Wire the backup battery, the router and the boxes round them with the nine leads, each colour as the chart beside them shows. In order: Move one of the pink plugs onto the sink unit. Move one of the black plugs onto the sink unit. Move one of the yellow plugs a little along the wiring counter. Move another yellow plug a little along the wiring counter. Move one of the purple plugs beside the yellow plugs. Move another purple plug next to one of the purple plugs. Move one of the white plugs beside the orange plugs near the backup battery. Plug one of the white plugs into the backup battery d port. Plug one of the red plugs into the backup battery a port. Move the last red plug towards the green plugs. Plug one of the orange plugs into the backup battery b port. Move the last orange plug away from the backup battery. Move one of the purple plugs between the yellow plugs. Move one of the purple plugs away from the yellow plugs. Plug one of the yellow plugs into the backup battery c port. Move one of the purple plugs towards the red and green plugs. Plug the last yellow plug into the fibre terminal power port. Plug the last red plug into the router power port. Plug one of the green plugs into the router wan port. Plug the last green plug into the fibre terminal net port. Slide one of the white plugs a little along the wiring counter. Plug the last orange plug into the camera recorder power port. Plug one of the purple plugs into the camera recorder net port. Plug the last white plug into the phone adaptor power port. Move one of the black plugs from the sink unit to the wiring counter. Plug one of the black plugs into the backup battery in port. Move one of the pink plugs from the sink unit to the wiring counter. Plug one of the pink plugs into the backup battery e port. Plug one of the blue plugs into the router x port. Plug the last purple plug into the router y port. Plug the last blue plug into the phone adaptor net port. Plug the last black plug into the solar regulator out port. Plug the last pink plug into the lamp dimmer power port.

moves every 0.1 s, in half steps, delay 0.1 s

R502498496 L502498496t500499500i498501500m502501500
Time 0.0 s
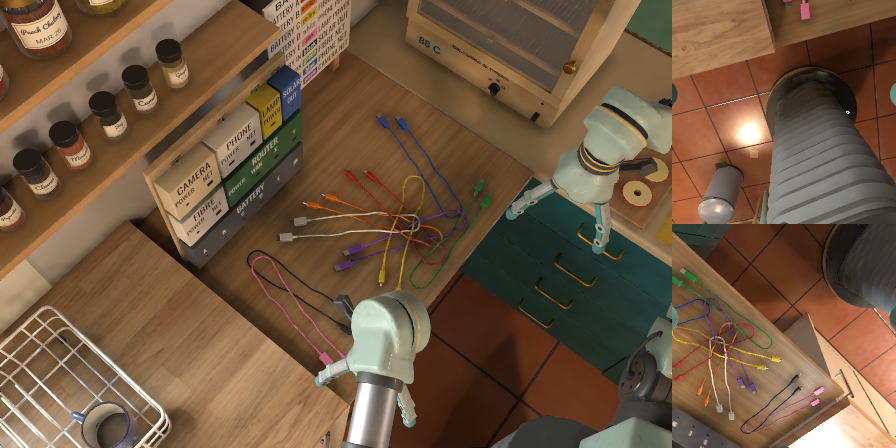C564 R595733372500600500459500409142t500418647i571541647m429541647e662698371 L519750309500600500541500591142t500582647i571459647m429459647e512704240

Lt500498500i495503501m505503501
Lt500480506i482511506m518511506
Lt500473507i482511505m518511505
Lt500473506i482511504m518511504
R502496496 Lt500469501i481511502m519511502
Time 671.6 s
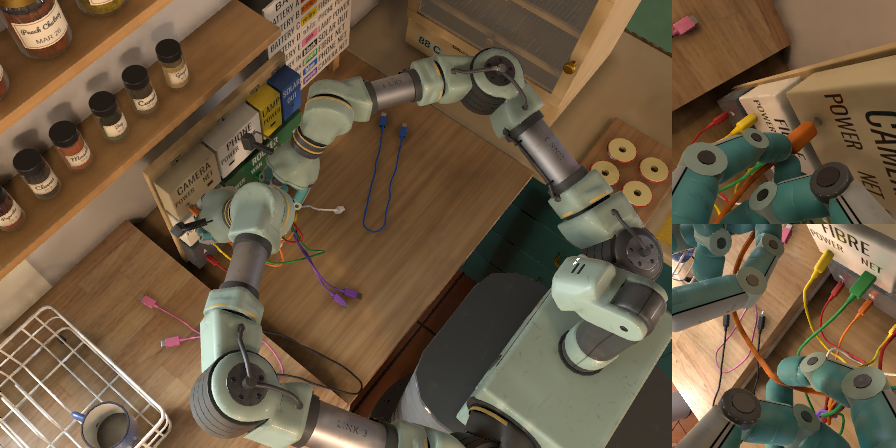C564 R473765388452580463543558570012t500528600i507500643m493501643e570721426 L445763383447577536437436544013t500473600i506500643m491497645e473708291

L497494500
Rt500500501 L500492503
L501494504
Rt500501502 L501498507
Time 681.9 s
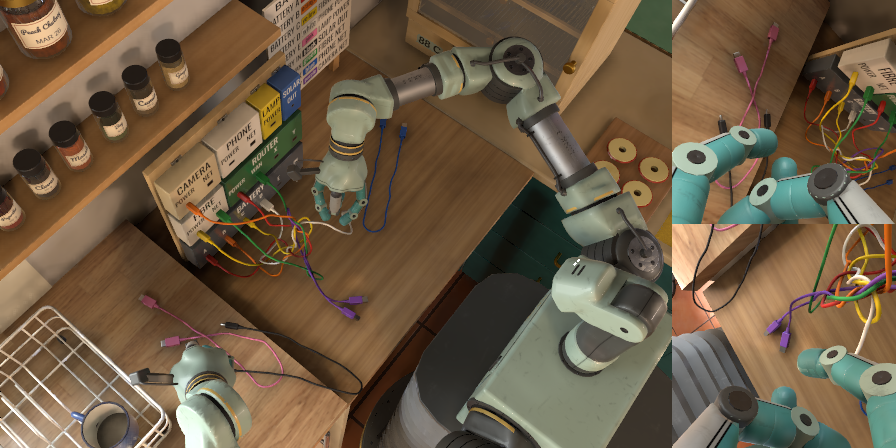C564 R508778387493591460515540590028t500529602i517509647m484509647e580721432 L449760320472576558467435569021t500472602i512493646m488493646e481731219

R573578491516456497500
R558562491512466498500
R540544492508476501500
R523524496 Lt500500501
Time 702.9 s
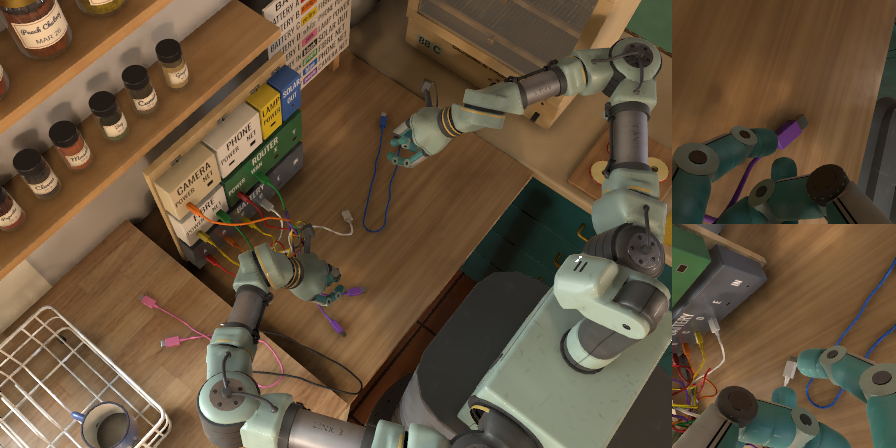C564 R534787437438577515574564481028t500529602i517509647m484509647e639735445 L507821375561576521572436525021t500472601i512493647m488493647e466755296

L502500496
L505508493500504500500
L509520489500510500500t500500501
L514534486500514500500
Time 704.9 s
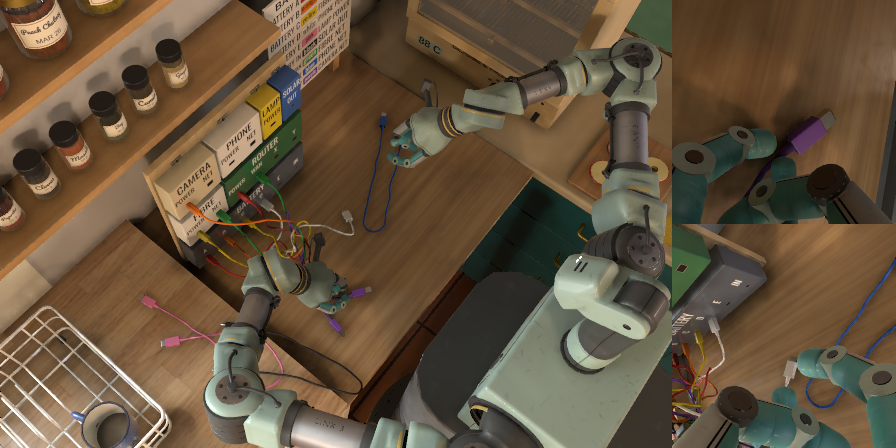C564 R534787437438577515574564481028t500529602i517509647m484509647e639735445 L511829373562577515575436518024t500472601i512492647m486491648e467759298

L474458491i499501500m498498499
L464454488m504504498
L461462488m505505498
L468470490t500499501
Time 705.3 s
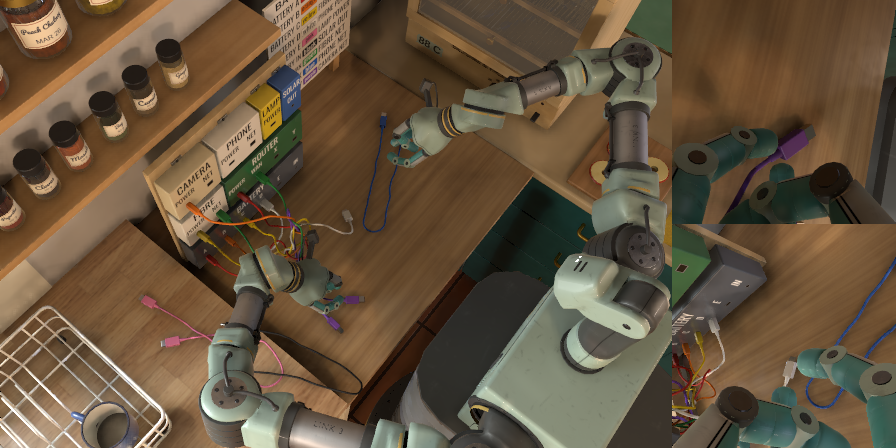C564 R534787437438577515574564481028t500529602i517509647m484509647e639735445 L506823372562577516575436518023t500472600i512493647m485491647e466755296

L479482491t500499502
L491490495m502501500
Lt500500502
hold
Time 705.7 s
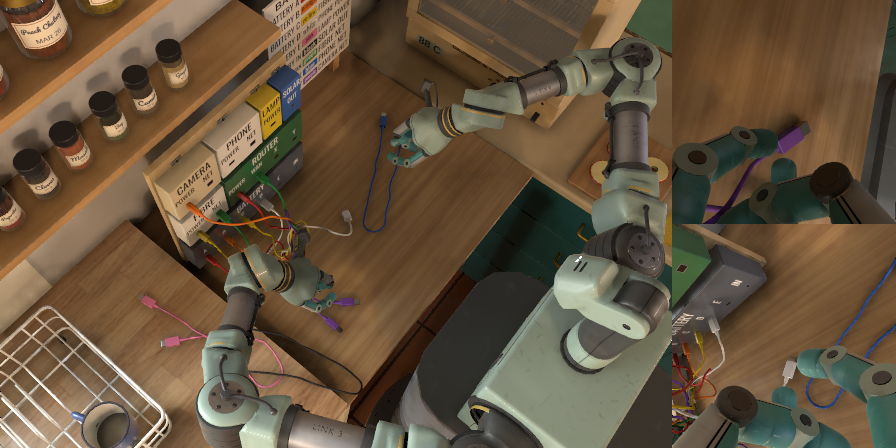C564 R534787437438577515574564481028t500529602i517509647m484509647e639735445 L504821371562577515575436518021t500472602i512493647m488493647e465754294

L502498496
L505504493500506500500t500500499
L507514489500514500500t500500498
L510528484500524500500
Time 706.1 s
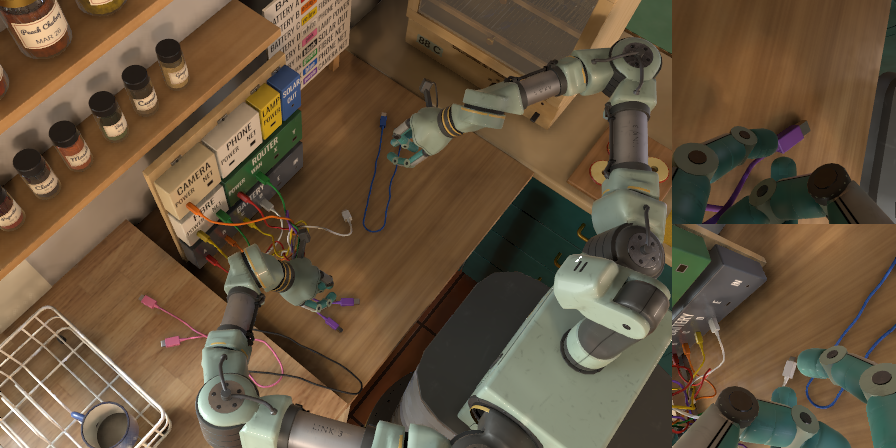C564 R534787437438577515574564481028t500529602i517509647m484509647e639735445 L504822371563577514575436516021t500472602i512493647m488493647e466755295

L513538481500530500500
L514540483500528500500
L512536487t500500501
L510526494t500500502
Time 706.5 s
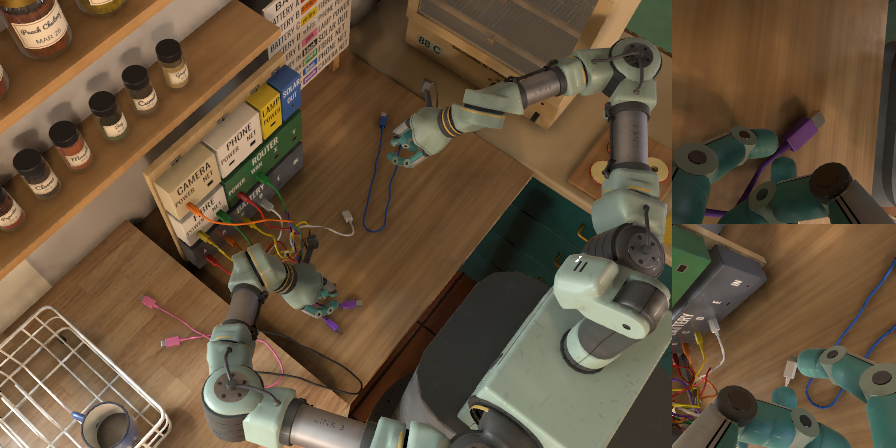C564 R534787437438577515574564481028t500529602i517509647m484509647e639735445 L506828368564577505577436505021t500472601i512493647m488493647e467758299

L512516495
hold
L507504496t500500498
hold
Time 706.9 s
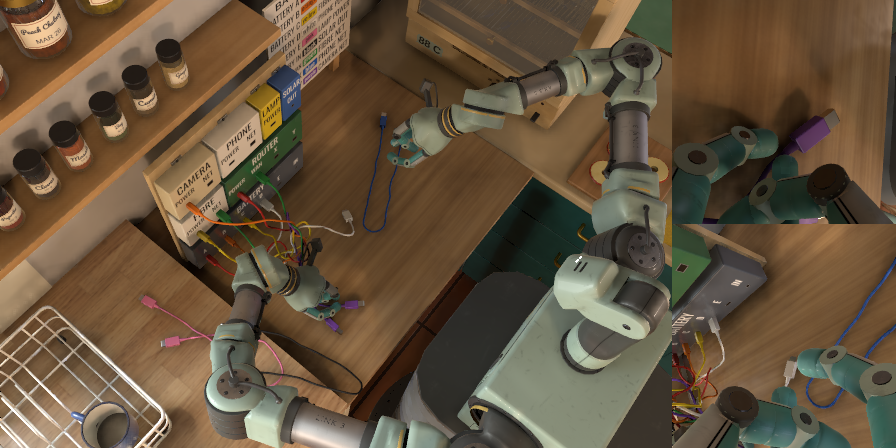C564 R534787437438577515574564481028t500529602i517509647m484509647e639735445 L507830368564577504577436504019t500472602i512493647m490495646e467759300

hold
hold
Li501500500
L503498497
L502492499t500500501
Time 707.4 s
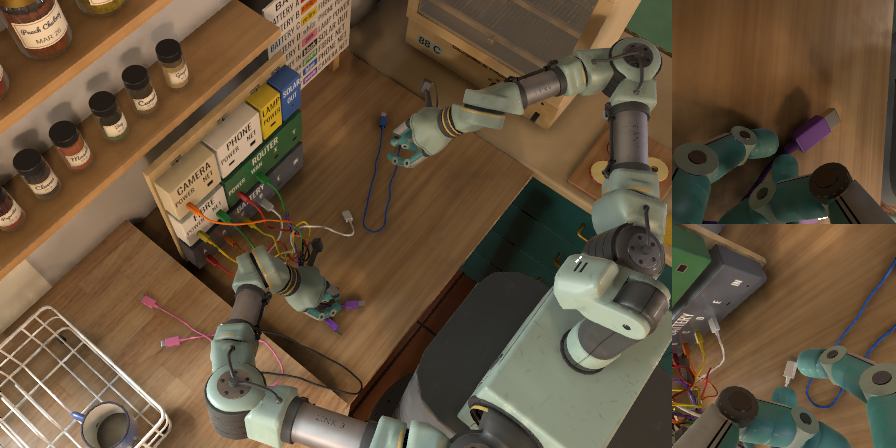C564 R534787437438577515574564481028t500529602i517509647m484509647e639735445 L507830368564577504577436504019t500472601i512493646m490495645e467759300

L496482498
L487470497t500500502
L476460497
L465456496t500500498i499500500
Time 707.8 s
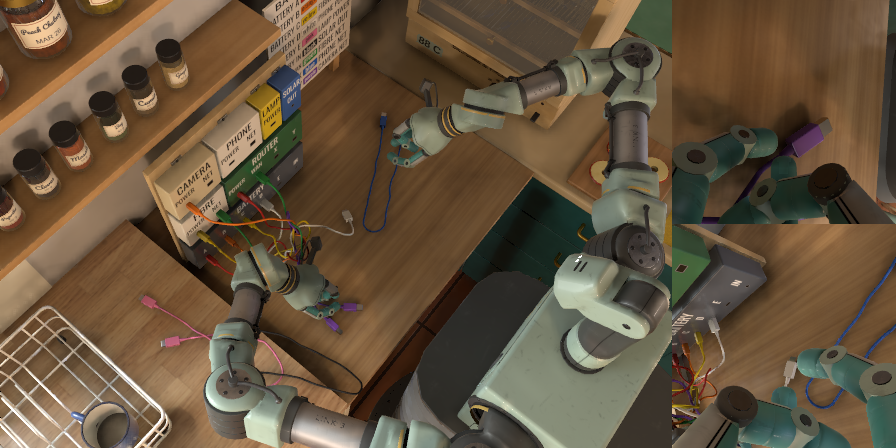C564 R534787437438577515574564481028t500529602i517509647m484509647e639735445 L505827368564577504577436504020t500472603i512493647m489493647e467757299

L461460497
L465468496
L475478495
hold
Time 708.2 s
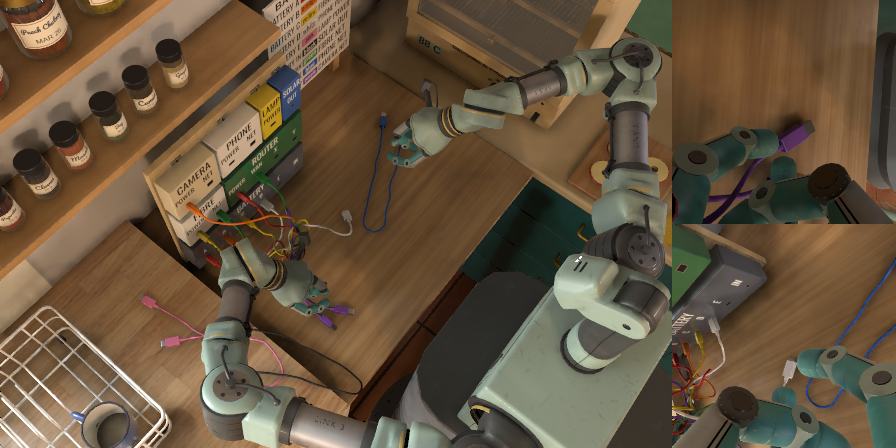C564 R534787437438577515574564481028t500529602i517509647m484509647e639735445 L500821368564577504577436504020t500472600i511493646m489493647e466753298

hold
Lt500500501
Lt500500502
L502498493500498506500
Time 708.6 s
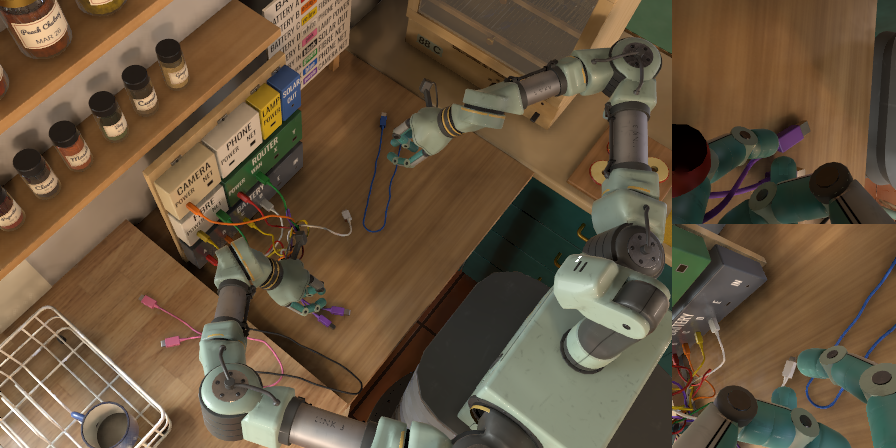C564 R534787437438577515574564481028t500529602i517509647m484509647e639735445 L499821368564577504577436504020t500472601i511493646m489493647e466753298

L503502487500494513500
L507510481498492520500t500500498
L512520477498490525500
L517530480498492523500
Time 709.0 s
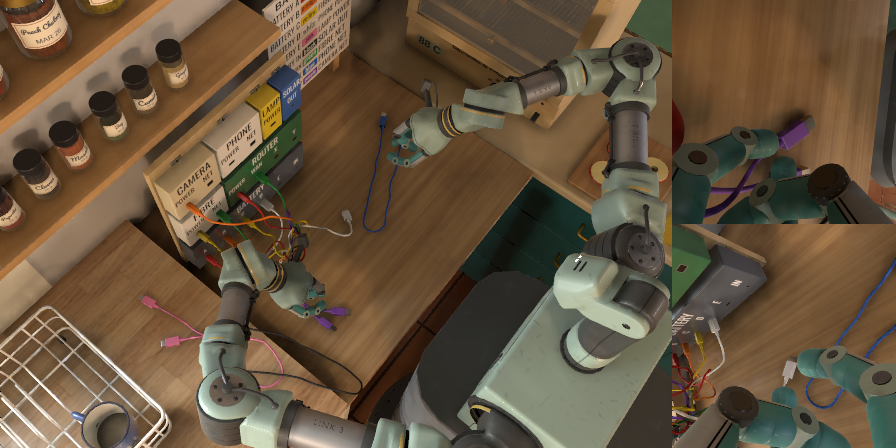C564 R534787437438577515574564481028t500529602i517509647m484509647e639735445 L499823366557582505582443508020t500472600i511493646m489493647e465751295

L518538487
L516540494
L510534497t500500501
L506522498
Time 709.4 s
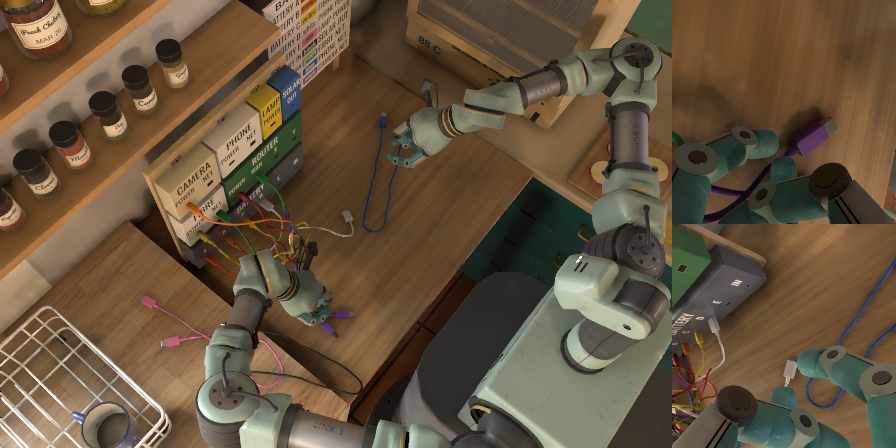C564 R534787437438577515574564481028t500529602i517509647m484509647e639735445 L502829365551586506585448510020t500472600i511493646m489493647e465753295

Lt500500502
Lt500500502m499499500
Lm497496501
L503502497500500500500t500500498m496494502
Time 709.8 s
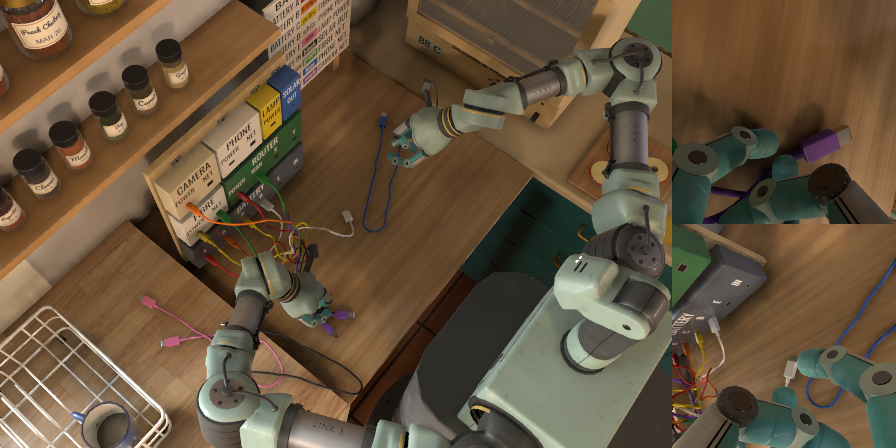C564 R534787437438577515574564481028t500529602i517509647m484509647e639735445 L502830364551586506585448510019t500472602i511493646m490495645e466754295

Lm494492503
Lm493491504
L502496496m492490504
L499490496m493489504
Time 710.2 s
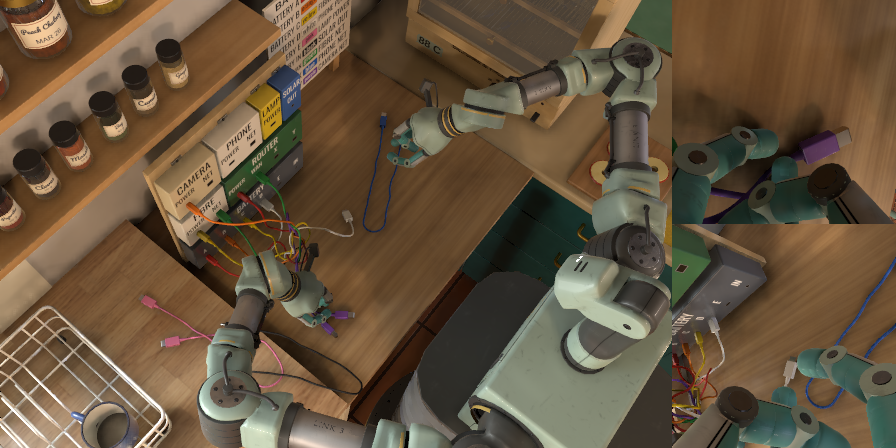C564 R534787437438577515574564481028t500529602i517509647m484509647e639735445 L502830365551586506585449510020t500472600i511493646m489494646e466753295

L489476493500500497500t500500501m493490504
L478466492502500496500m495492504
L468458493502500493500t500500502m498497502
L464458494502500493500t500500502m503505499
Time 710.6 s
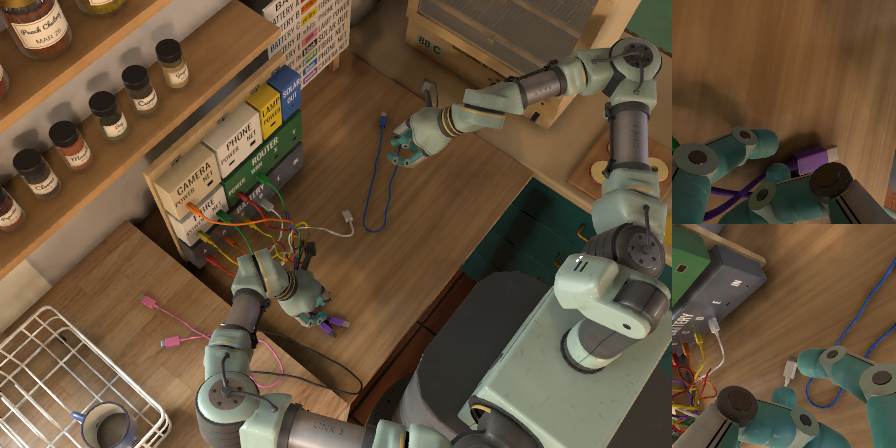C564 R534787437438577515574564481028t500529602i517509647m484509647e639735445 L499826364553585506584447510027t500472601i511493646m483485650e465752294

L466464494502500493500m505507497
L472474495500500494500m504507497
Lm503504498
hold
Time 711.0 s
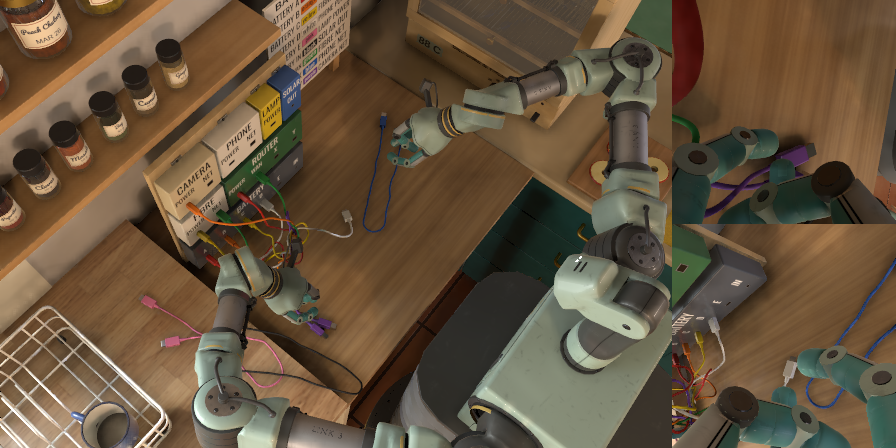C564 R534787437438577515574564481028t500529602i517509647m484509647e639735445 L494821364555583507583444509021t500472602i511493646m487492647e465750292

hold
L500496497
hold
Lt500500499
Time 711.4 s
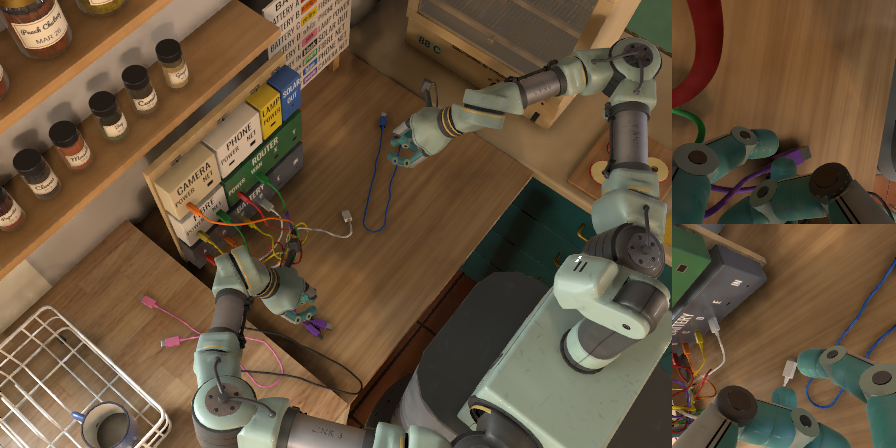C564 R534787437438577515574564481028t500529602i517509647m484509647e639735445 L494821364555583506582444510021t500472602i511493646m488493647e465750292

Li502499500m498499500
Lt500500501i507496500m494497499
Lt500500501m494497500
hold
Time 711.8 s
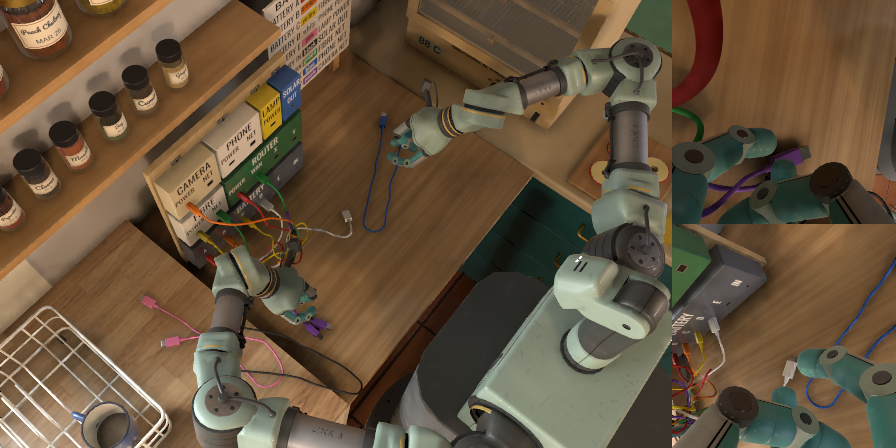C564 R534787437438577515574564481028t500529602i517509647m484509647e639735445 L494821363555583506582444510027t500472603i516491646m485491646e465750292

Lt500500497
hold
hold
hold
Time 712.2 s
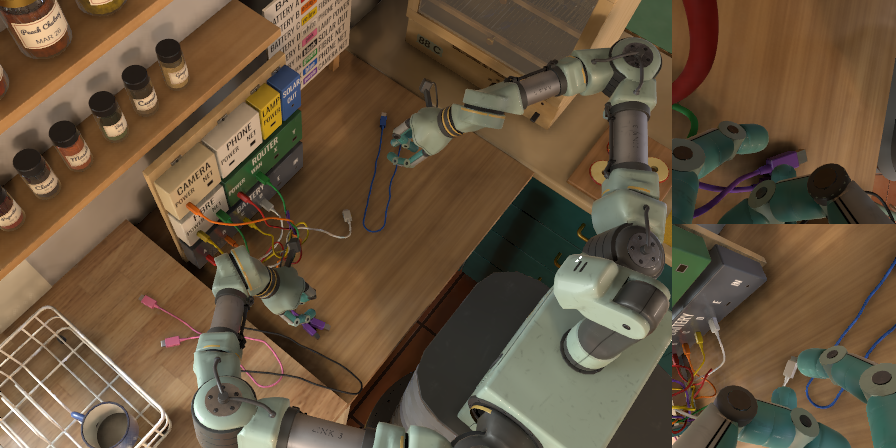C564 R534787437438577515574564481028t500529602i517509647m484509647e639735445 L494821363555583507582444510030t500472600i518490646m483490647e465750292

Lt500500501
hold
Lt500500502
Lt500500502
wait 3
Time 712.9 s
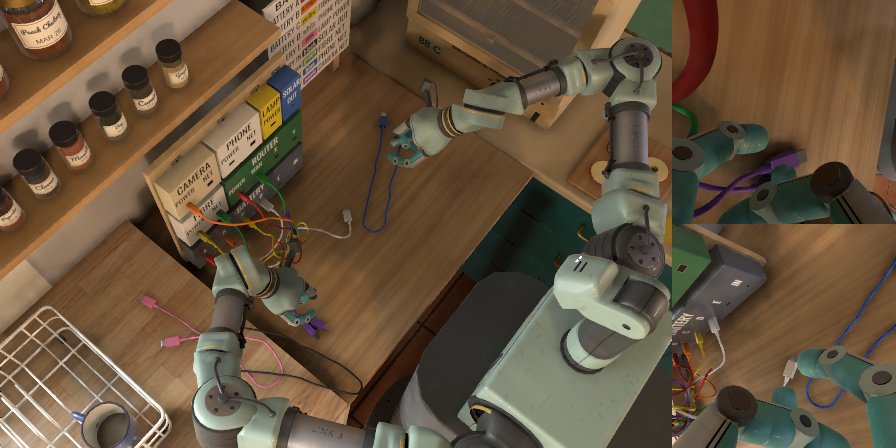C564 R534787437438577515574564481028t500529602i517509647m484509647e639735445 L494821363555583507582444510030t500472602i518490646m483490647e465750292

L506496500500502503500
L513492503500504506500
L522486508499510511500
L532480510500516516500
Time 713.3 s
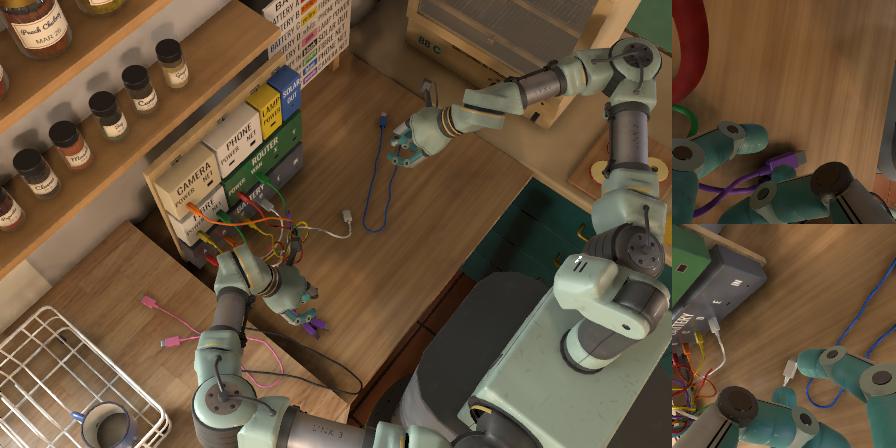C564 R534787437438577515574564481028t500529602i517509647m484509647e639735445 L495820364554584505584446508030t500472602i518490646m482490647e465749294

L539472512500522518500
L542466509500526521500
L544458505501530523500
L544452497502534524500
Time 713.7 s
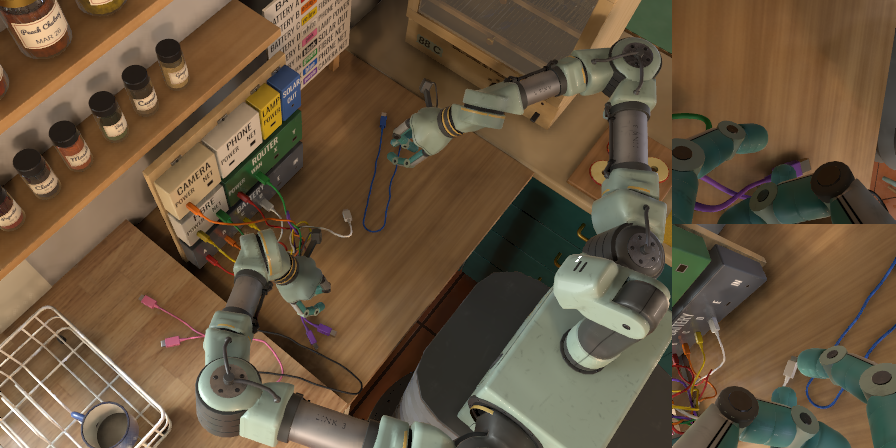C564 R534787437438577515574564481028t500529602i517509647m484509647e639735445 L501816366544590499590456497030t500472602i518490647m482490647e467742300

L545450488504538523500
L543450480504540520500
L542454470504542517500
L539458462503540513500
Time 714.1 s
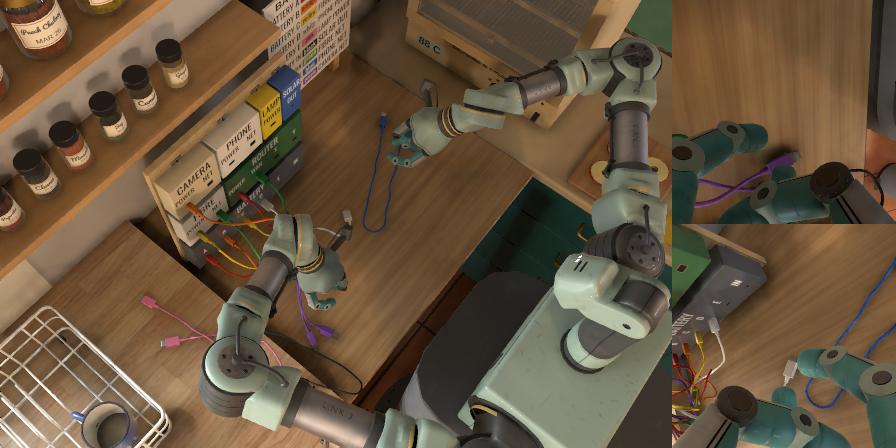C564 R534787437438577515574564481028t500529602i517509647m484509647e639735445 L508808364532594492591467476030t500472602i518490647m482490647e469733304

L533466465503534510500
L525474471501524507500
L514484483501514504500
L507490489
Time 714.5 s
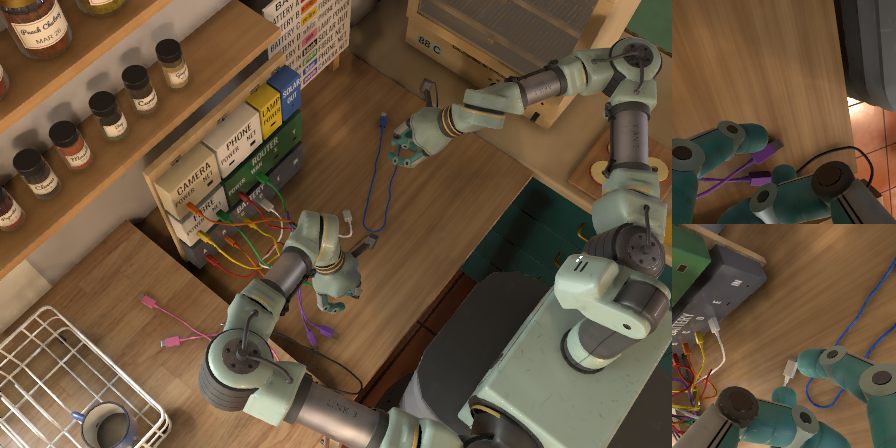C564 R534787437438577515574564481028t500529602i517509647m484509647e639735445 L512804359526596489588472462030t500472602i518490647m482490647e470727304

hold
hold
hold
hold
L498502494501496502500
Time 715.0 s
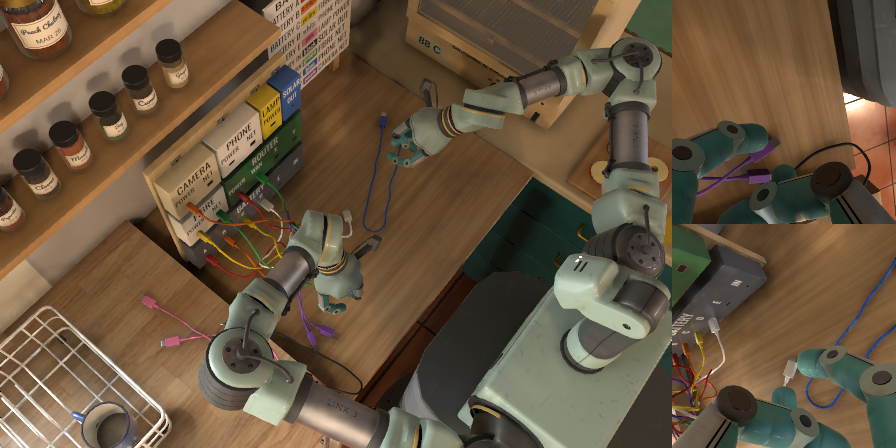C564 R534787437438577515574564481028t500529602i517509647m484509647e639735445 L512804359525596489588472461030t500472602i518490647m482490647e470727304

L492506491501490502500
L487514485503480503500
L479518478501470504500e488508471
L475524474502462506500
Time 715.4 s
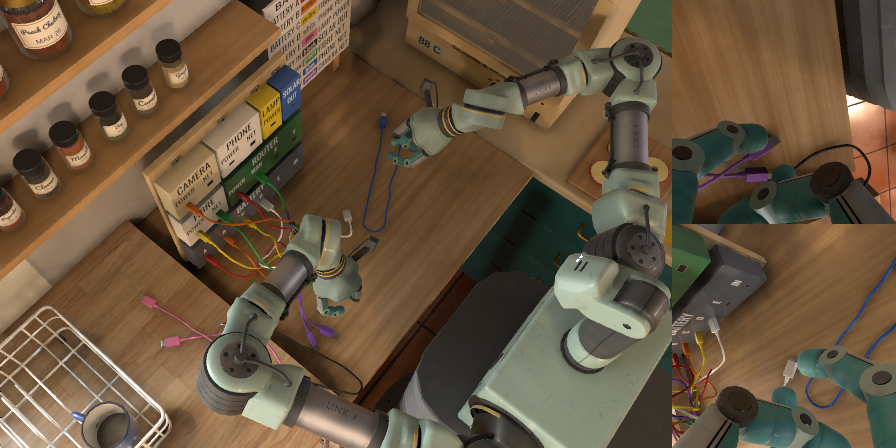C564 R534787437438577515574564481028t500529602i517509647m484509647e639735445 L511806357525596492591474468030t500472602i518490647m482490647e469728301

L470528470501456507500
L470530470501456507500
L470532470501456507500
L472536476502464506500
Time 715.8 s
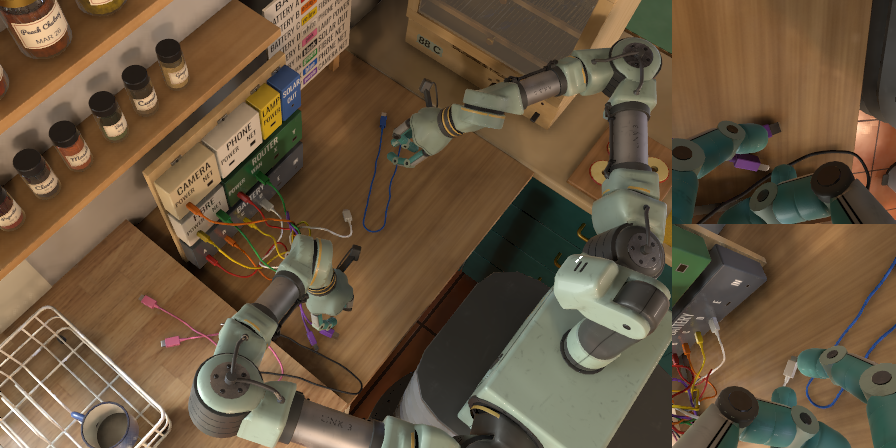C564 R534787437438577515574564481028t500529602i517509647m484509647e639735445 L506811353523597498597477491030t500472602i518490647m482490647e466730294

L476544481501472504500
L481550487500482503500
L485550492
L491542495
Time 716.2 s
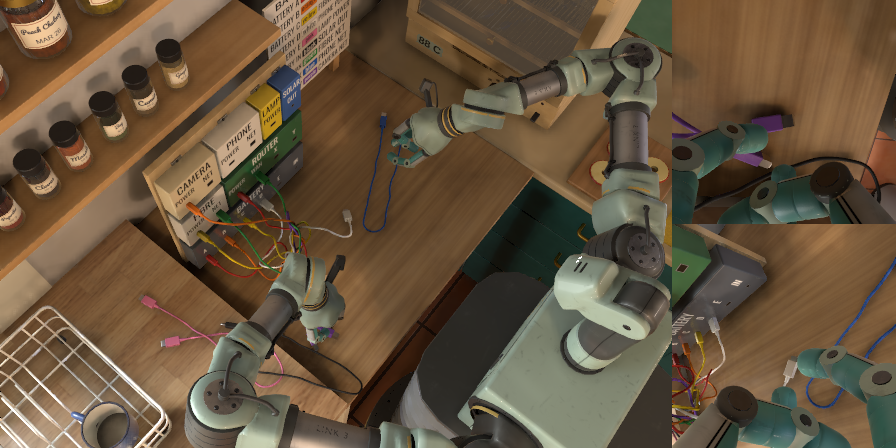C564 R534787437438577515574564481028t500529602i517509647m484509647e639735445 L502818351521598500598479504030t500472602i518490647m482490647e465735290

L495530497
L499518496
hold
hold
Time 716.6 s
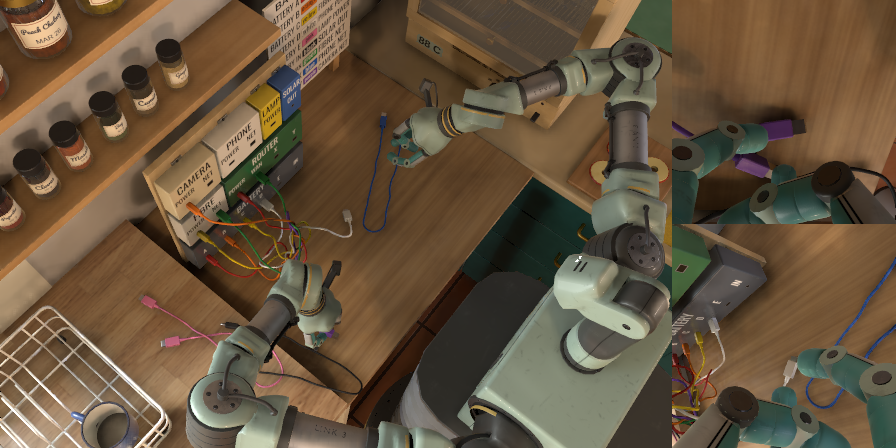C564 R534787437438577515574564481028t500529602i517509647m484509647e639735445 L501823351521598500598479504030t500472602i518490647m482490647e465738291

hold
hold
L507506499503502500500
L513514497503504500500
L519526497503506500500
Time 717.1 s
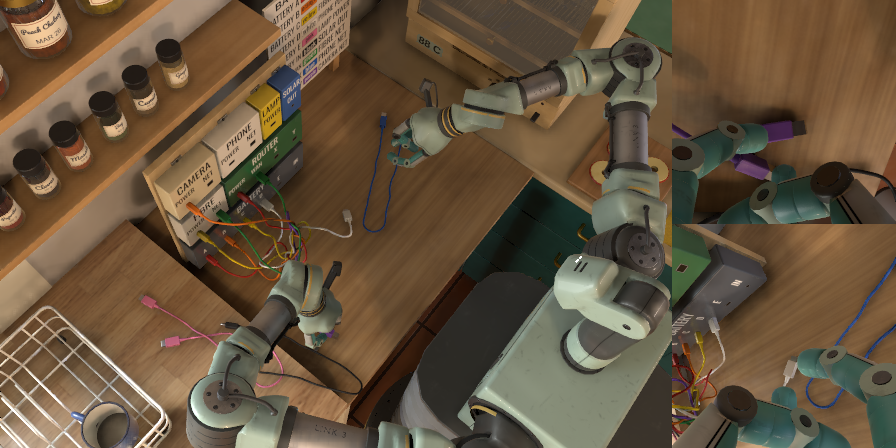C564 R534787437438577515574564481028t500529602i517509647m484509647e639735445 L502824351521598501598479503030t500472602i518490647m482490647e464738291

L519532495500506500500
L513532497
L507526496
L503516497
